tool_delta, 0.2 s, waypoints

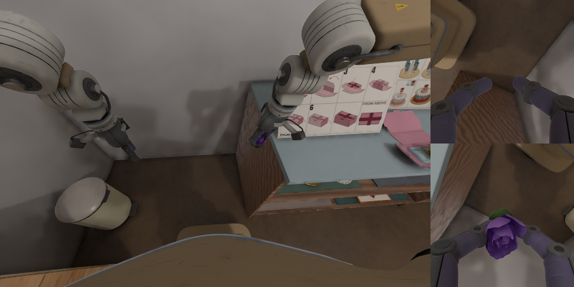R 145 372 296, -8 99 11, -83 0 -55, 12, tips 0 -14 146, 0 15 146. L -259 382 258, -1 99 11, -61 -9 78, 24, tips 0 21 146, 0 -20 147. Base. Head -3 53. Camera 1336, 0 80 61, 100 0 0

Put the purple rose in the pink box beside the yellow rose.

R500500500500500500488t500503499i500494498 L500500500500500500501t500500500i500500500 B477500500
